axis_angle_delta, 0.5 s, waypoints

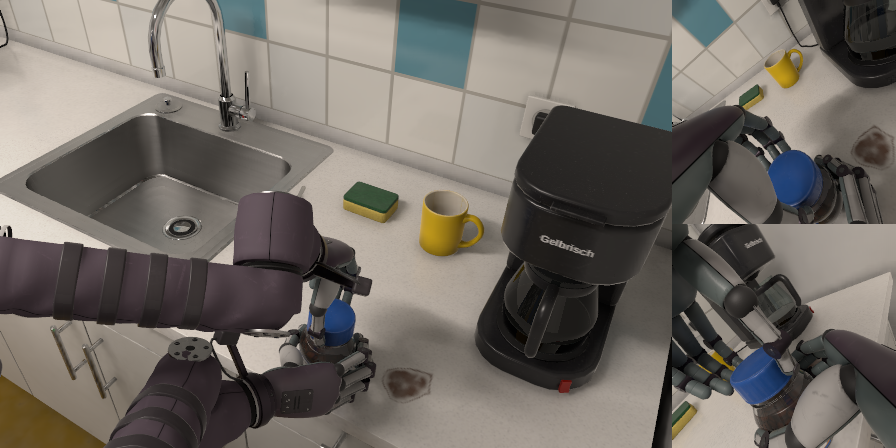R 675 47 55, 45 83 -34, 88 -48 0, 63, tips 17 5 140, 21 82 141, 4 82 140, -13 82 135, -28 81 121. L 676 37 110, 1 -1 -100, -61 -79 1, 64, tips 16 -3 140, 21 -82 141, 4 -82 141, -13 -73 136, -27 -77 121. Camera 535 -492 709, 21 75 -62, 97 -25 2

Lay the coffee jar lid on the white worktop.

right position: 0.0 -0.1 0.1; rotation: -0.71 0.70 0.02 0.4; gripper: 4.8; thumb: 0.1 3.6 -0.6; index: 0.0 -2.1 -0.4; middle: 0.2 -1.1 -0.3; ring: 0.0 -0.5 -0.1; little: 0.0 0.0 0.0
left position: 0.0 0.0 -0.1; rotation: 0.09 0.05 -0.99 8.6; gripper: 7.9; thumb: -0.1 0.8 -0.1; index: 0.0 -0.7 0.0; middle: 0.0 -0.7 0.0; ring: 0.0 -1.5 0.0; little: 0.0 -1.5 0.0
